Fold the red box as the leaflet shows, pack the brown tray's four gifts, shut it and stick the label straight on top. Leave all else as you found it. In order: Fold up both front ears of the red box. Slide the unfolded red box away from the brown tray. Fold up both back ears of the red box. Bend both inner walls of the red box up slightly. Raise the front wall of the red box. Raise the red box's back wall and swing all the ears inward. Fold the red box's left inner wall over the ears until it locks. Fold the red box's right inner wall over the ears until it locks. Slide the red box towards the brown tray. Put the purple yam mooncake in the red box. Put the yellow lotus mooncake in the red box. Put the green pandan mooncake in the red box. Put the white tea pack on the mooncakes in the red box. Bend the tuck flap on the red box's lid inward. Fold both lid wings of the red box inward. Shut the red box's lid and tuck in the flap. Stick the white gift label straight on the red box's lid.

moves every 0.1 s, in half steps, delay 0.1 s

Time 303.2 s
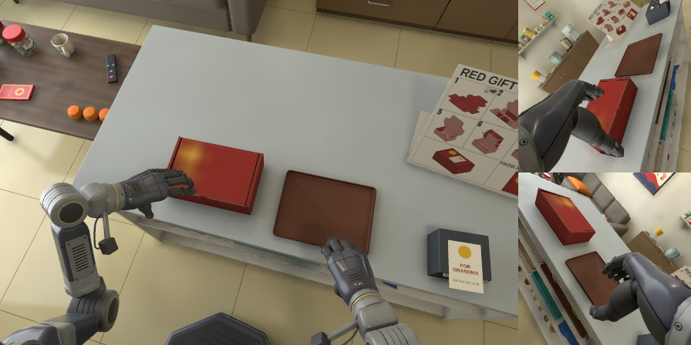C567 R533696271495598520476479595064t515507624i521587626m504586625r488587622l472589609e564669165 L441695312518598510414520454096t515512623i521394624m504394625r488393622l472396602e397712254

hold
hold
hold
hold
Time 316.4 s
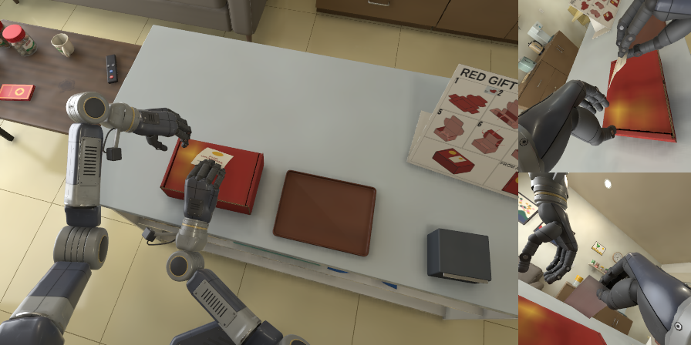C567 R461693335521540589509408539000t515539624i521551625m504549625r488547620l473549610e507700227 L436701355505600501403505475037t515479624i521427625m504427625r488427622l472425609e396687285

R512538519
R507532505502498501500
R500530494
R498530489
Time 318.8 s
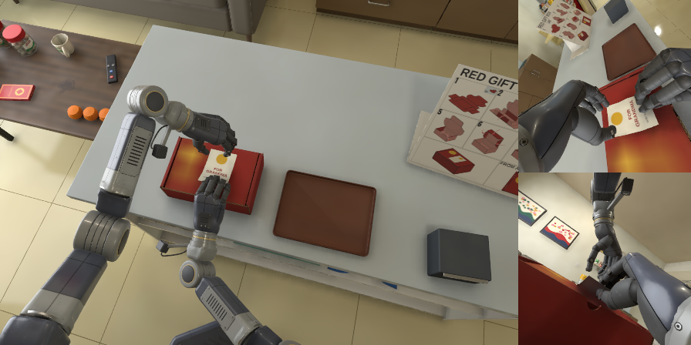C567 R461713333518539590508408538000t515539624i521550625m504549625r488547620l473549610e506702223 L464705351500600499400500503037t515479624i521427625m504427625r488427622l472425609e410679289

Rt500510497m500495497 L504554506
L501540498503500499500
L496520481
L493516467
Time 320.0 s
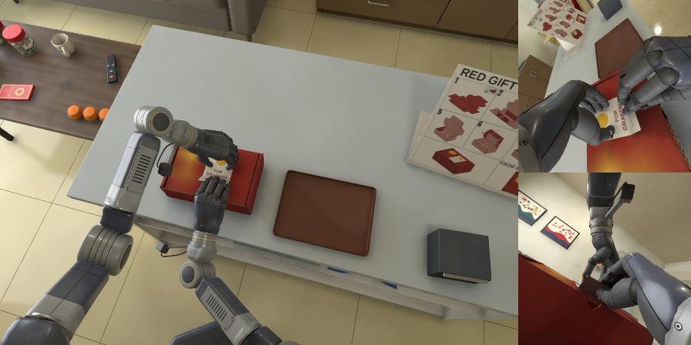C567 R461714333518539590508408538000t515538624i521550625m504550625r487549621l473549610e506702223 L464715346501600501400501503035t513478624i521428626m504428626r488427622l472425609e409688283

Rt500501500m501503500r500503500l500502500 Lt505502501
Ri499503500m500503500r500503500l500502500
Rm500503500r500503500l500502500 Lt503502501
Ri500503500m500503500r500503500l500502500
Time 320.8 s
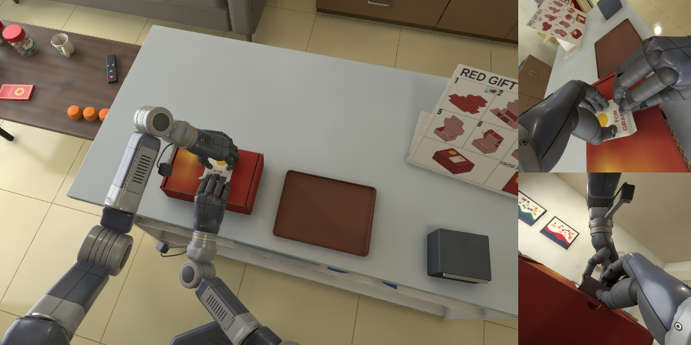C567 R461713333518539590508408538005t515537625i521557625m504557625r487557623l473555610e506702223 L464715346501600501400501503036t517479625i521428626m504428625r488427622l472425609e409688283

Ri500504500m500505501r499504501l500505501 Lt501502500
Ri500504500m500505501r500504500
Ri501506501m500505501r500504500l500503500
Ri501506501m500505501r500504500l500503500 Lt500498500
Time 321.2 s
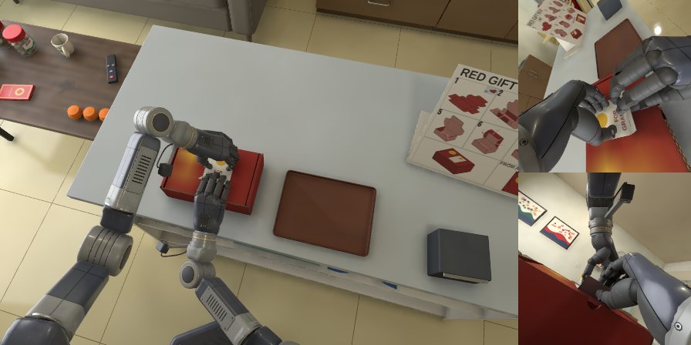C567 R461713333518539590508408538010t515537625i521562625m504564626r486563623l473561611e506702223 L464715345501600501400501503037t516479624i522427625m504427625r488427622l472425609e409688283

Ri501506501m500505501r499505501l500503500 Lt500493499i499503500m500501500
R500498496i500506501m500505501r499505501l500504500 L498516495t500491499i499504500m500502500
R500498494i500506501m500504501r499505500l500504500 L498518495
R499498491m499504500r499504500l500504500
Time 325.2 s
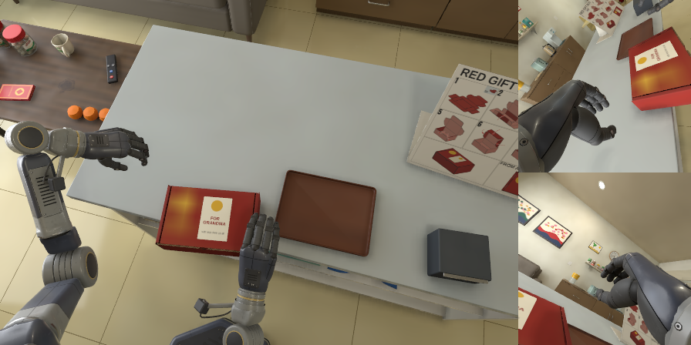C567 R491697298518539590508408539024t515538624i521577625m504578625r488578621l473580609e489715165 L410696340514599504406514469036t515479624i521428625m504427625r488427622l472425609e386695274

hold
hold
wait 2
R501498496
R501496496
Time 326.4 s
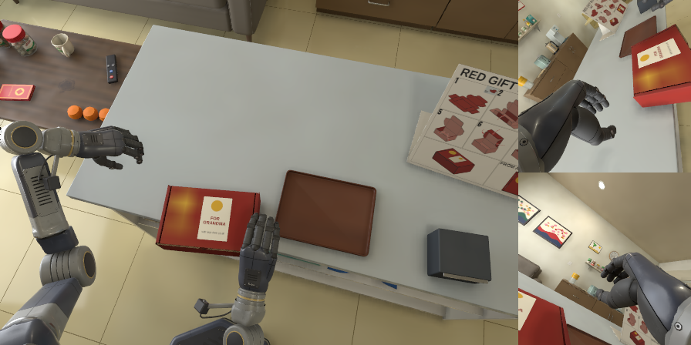C567 R491696297518539590508408539024t515538624i521577625m504578625r488578621l473580609e489715165 L410696340513599504406514469037t515479625i521427626m504428625r488427622l472425609e386695274

Lt500524499i495476498m502525463r502532461l506533478
Lt500522497i496481496m501512465r502520455l505530461
Lt500514497m501503481r501505468l502515463
Lm500500490l500502477
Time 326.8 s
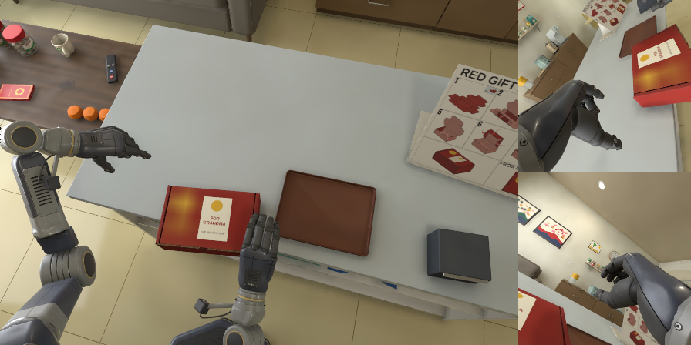C567 R491696297518539590508408539024t515538624i521577625m504578625r488578621l473580609e489715165 L410696340513599504406514469063t515505625i516399625m506456586r490461581l478459585e386695274

Lm500500495r500500495l501499490
Lr500500498
Lm500500498
Ll500500499
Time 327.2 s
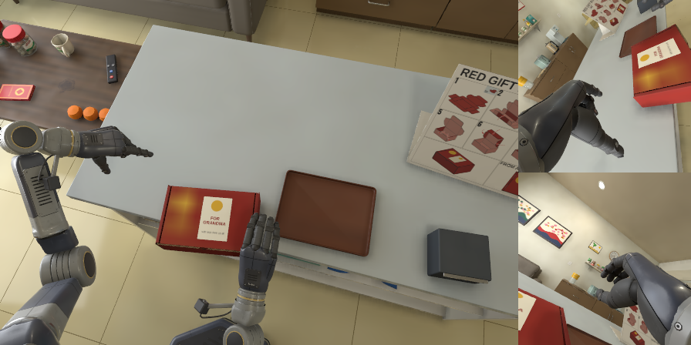C567 R491696297518539590508408539024t515538624i521577625m504578625r488578621l473580609e489715165 L410696340513599504406514469072t515513623i515395624m506456574r490460566l479461560e386695274

hold
L501500485503500499500e492508488
L500504460507500492500e481528461
L503506430514500486500e480548430
L508508405519500484500e501560408
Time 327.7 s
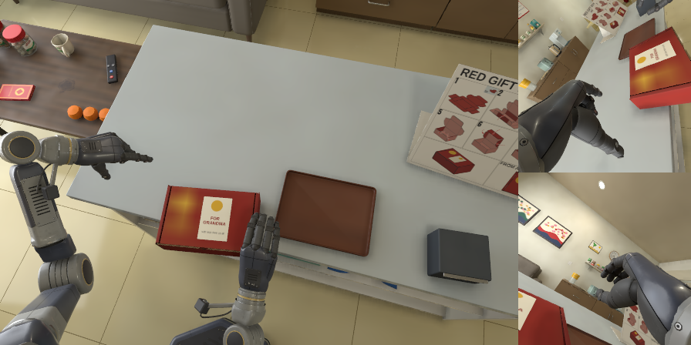C567 R491696298518540590508408539024t515538624i521577625m504578625r488578621l473580609e489715165 L410697333518598510407521469072t515513623i515395624m506456574r490460566l478461560e383701266

L520510392519502484500e525562400
R501500496 L529514391516502487500
L537516396512504492500
L545514404508506497500
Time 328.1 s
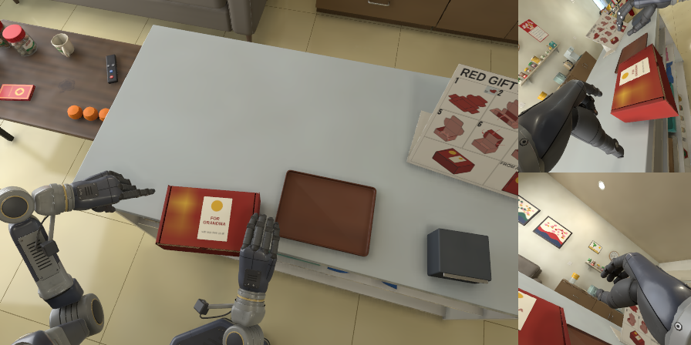C567 R491696297518539590508408539024t515538624i521577625m504578625r488578621l473580609e489715165 L416700311528594522409533474072t515513623i515395624m506456574r490460566l478461560e391713244

L554514409504514501500
L565512413502522505500
L575512422503530510500
L581514428504534512500
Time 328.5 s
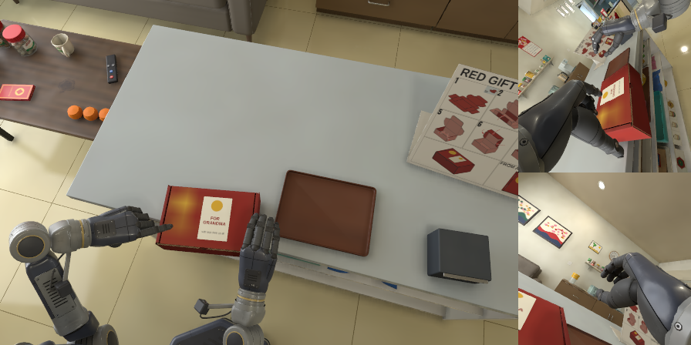C567 R491696297518539590508408539024t515538624i521577625m504578625r488578621l473580609e489715165 L430703292527594521405530489072t515513623i515395624m506456574r490460566l478461560e399716231

L585520440503530514500
L589530452504522517500
L583548467503514520500
L569570481503506527500
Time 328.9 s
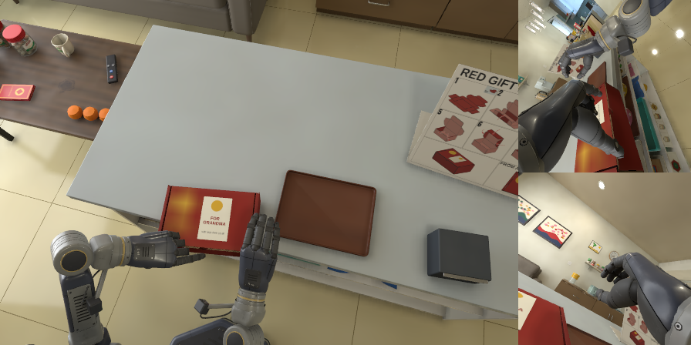C567 R491696297518539590508408539024t515538624i521577625m504578625r488578621l473580609e489715165 L448710282518596519402517506072t515513623i515395624m506456574r490460566l478461560e401717224

L550580493503500527500
L526570504503500520500
L510548508501500513500
L502522505
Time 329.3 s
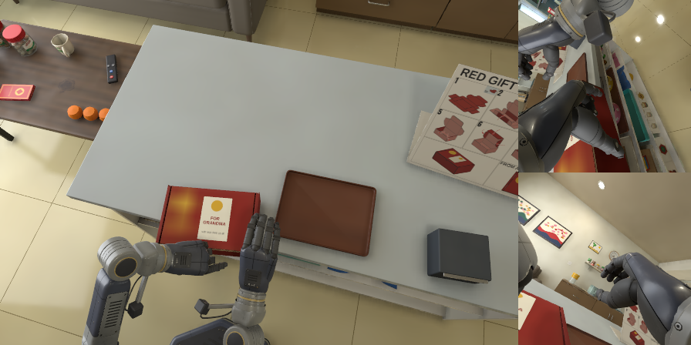C567 R491696297518539590508408539024t515538624i521577625m504578625r488578621l473580609e489715165 L455724282503598521400502507072t515513623i515395624m506456574r490460566l478461560e401717221

hold
L498500499
hold
hold
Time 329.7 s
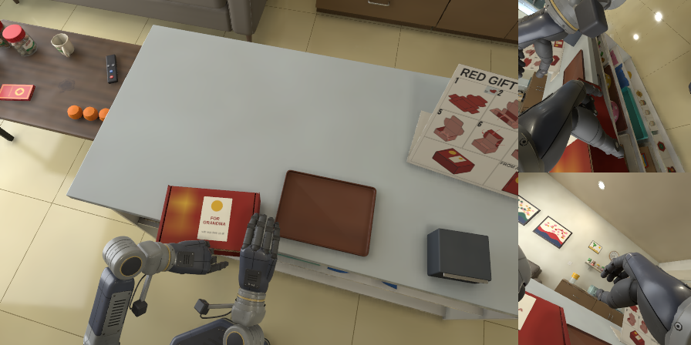C567 R491696297518539590508408539024t515538624i521577625m504578625r488578621l473580609e489715165 L455725283502598521400500507072t515513623i515395624m506456574r490460566l478461560e401717220

hold
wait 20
L500498511
L502498524
L502500533
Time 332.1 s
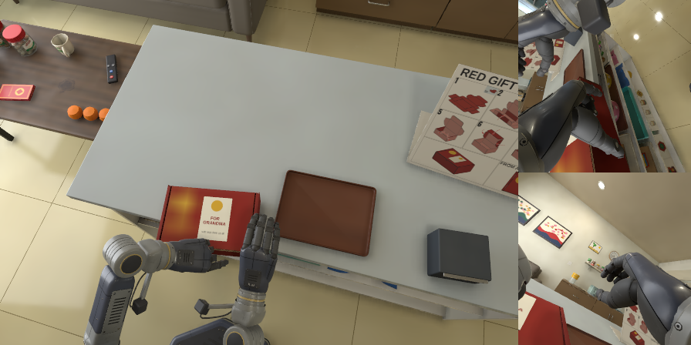C567 R491696297518539590508408539024t515538624i521577625m504578625r488578621l473580609e489715165 L455725285502598521400500507072t515513623i515395624m506456574r490460566l478461560e401717224

L504500536500502500500
L501498541
L502498546500504500500
L503500548500504500500
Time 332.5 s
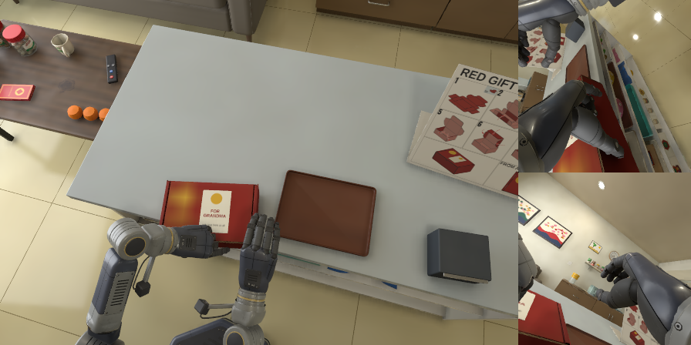C567 R491696297518539590508408539024t515538624i521577625m504578625r488578621l473580609e489715165 L455725293502598520400500509072t515513623i515395624m506456574r490460566l478461560e400716231

L503500548500504500500
L503498548502504501500m501500501
L505498549502504501500
L506498547501504498500
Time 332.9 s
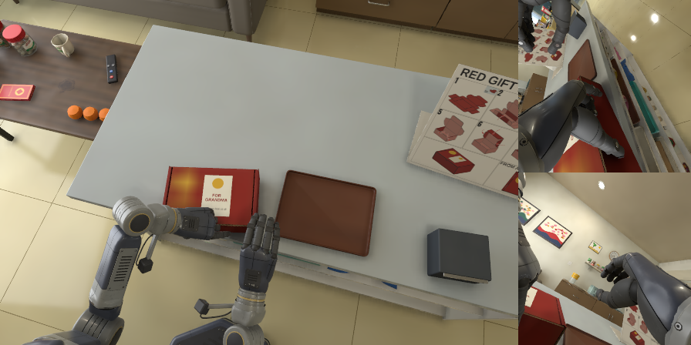C567 R491696297518539590508408539024t515538624i521577625m504578625r488578621l473580609e489715165 L456725304502598520401500512072t515513623i515395624m506456575r490460566l478461560e399715242

L504498546501504498500t500499500
L504500546500506500500
L504500546
L503498548500504500500t499500500m500501499
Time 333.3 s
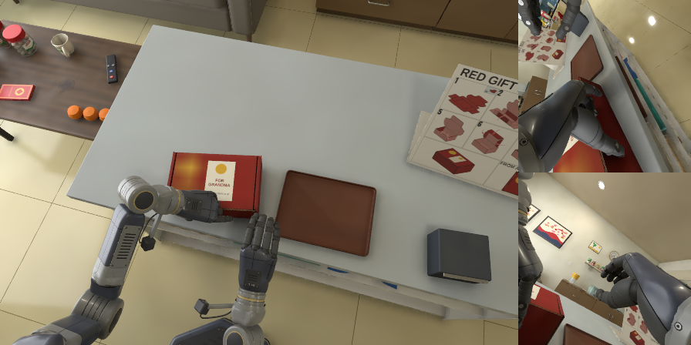C567 R491696297518539590508408539024t515538624i521577625m504578625r488578621l473580609e489715165 L457725315503598520401500516071t516512623i515395624m507456575r490460566l478461560e398711252

L503496542502504501500
L499482513t498500500m499500499
L498460484t499500500
L498428484498500499500
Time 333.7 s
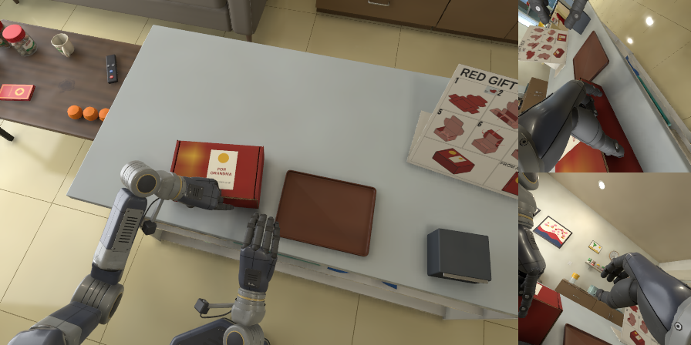C567 R491696298518540590508408539024t515538624i521577625m504578625r488578621l473580609e489715165 L457723321503598520402500518071t515512623i515395624m506457574r490460566l478461560e399708260

L504410500496498499500
L516434519487488501500
L528468534475480503500
L536488552473478503500
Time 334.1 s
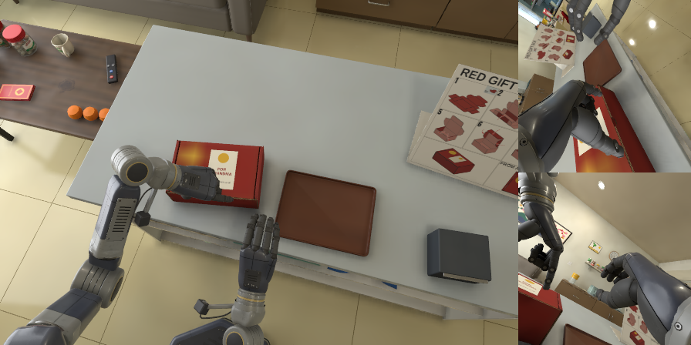C567 R491696297518539590508408539024t515538624i521577625m504578625r488578621l473580609e489715165 L460708323501599510400500510072t515512623i515395624m506457574r490460566l478461560e401701271

L536496563478480502500
L526510561487488499500
L515520551
L506514528
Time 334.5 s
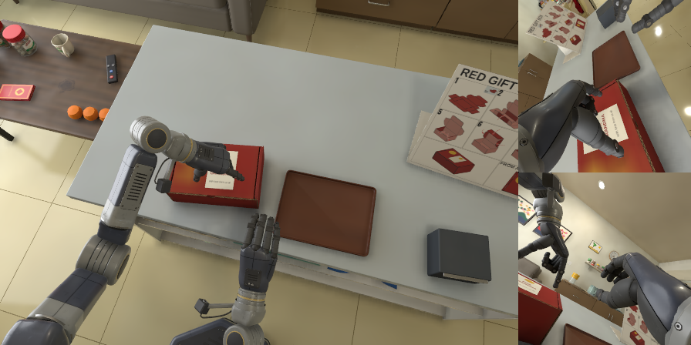C567 R491696297518539590508408539024t515538624i521577625m504578625r488578621l473580609e489715165 L466709335500600499400500500072t515512623i515395624m506457574r490460566l478461560e406693279

L502504507
hold
L499500497502500501500
hold
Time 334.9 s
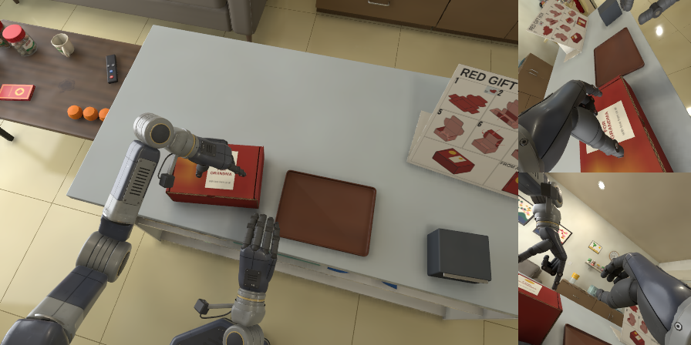C567 R491696297518539590508408539024t515538624i521577625m504578625r488578621l473580609e489715165 L466711337500600500400500500072t515512623i515395624m506457574r490460566l478461560e407692281

hold
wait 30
Rt500486500i500494500m500494500r500494500l500494500 Lt500491502i500509502
Rt500475500i500503500m500503500r500503500l500503500 Lt500483502i500518502
Rt500473500i500510500m500509500r500510500l500509500 Lt500485501i500516501
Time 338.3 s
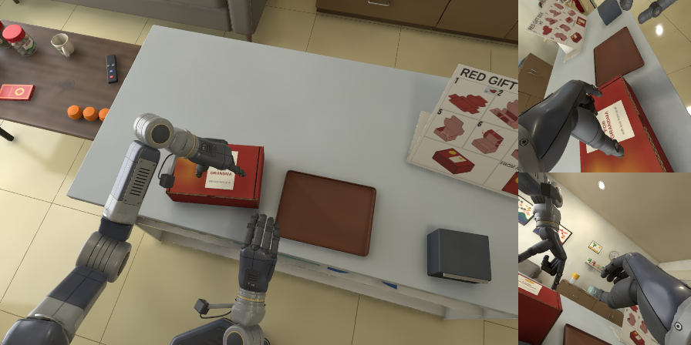C567 R491696297518539590508408539028t515531625i521575625m504575625r488575621l473577609e489715165 L466711337500600500400500500063t515507624i515401625m506457574r490460566l478461560e407692281

Lt500490500i500511500
Lt500491500i500511500
Rr500501500l500501500 Lt500489500i500510500
Lt500490500i500505500
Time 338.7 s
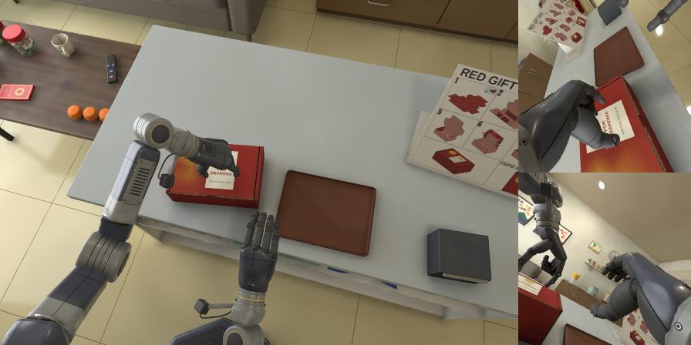C567 R491696297518539590508408539061t515509624i521586625m504585625r487586621l472587609e489715165 L466711337500600500400500500038t515491625i515419626m506457574r490460566l478461560e407692281

Lt500501500i500502500
Lt501494499i501511499m500500499r500500498l500500498
Lt500501500i500501500m500500501r501500500l501500500
Lt501490499i501508499m500500499r500500499l501500499
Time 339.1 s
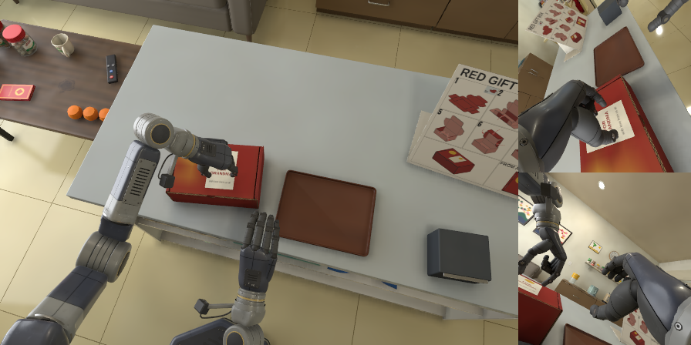C567 R491696297518539590508408539061t515508624i521586625m504585625r487586621l472588609e489715165 L466711337500600500400500500027t515484624i516428625m506457573r490460565l478461559e407692281

Lt500499500i500496500m500500501r500500501l500500501
Li499497500
hold
L499500497
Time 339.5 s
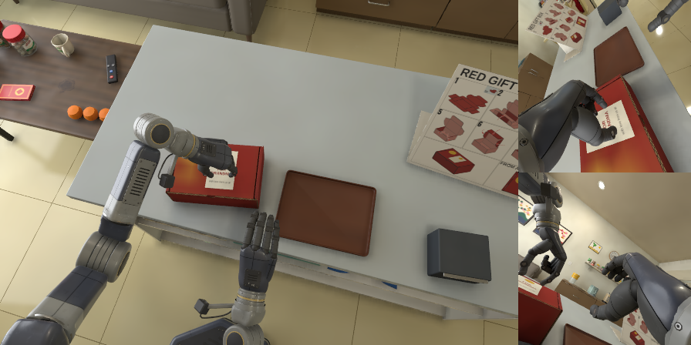C567 R491696297518539590508408539061t515508624i521586625m504585625r487586621l472588609e489715165 L466711337500600500400500500026t515482624i515425625m506457574r490460566l478461560e407692281

L497510503500494500500i500499500
L493522506500488500500
L493526506500486500500
L492524503500488500500
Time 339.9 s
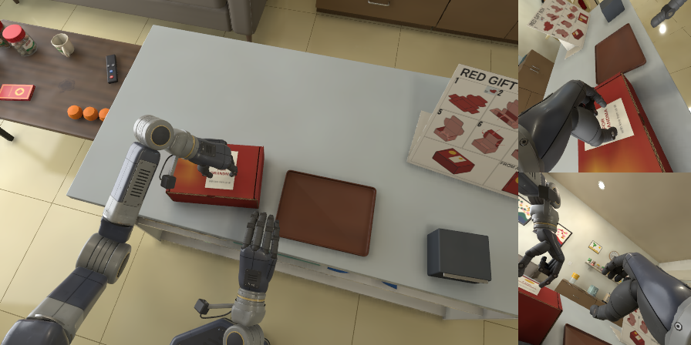C567 R491696297518539590508408539061t515508624i521586625m504585625r487586621l472588609e489715165 L465714338500600500400500495027t515482624i515424625m506457574r490460566l478461560e406694279

L494514493
L496510483
L497510475
L495510473499500502500t502502500i500501500
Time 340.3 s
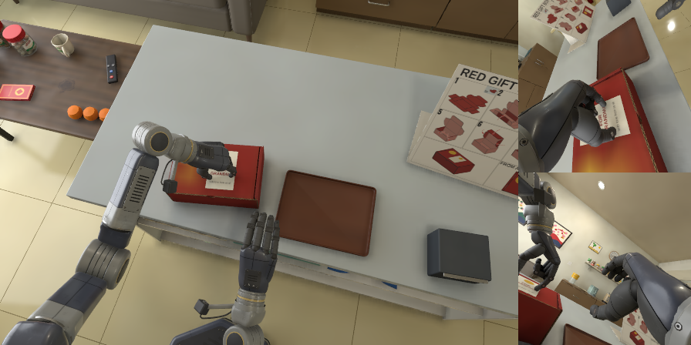C567 R491696297518539590508408539061t515508624i521586625m504585625r487586621l472588609e489715165 L465715337501600500400501491027t513481624i515423625m506457574r490460566l478461560e405696276

L496508471i500502500
L496506471
L497488480e492502499
L495466492499500502500e493488512
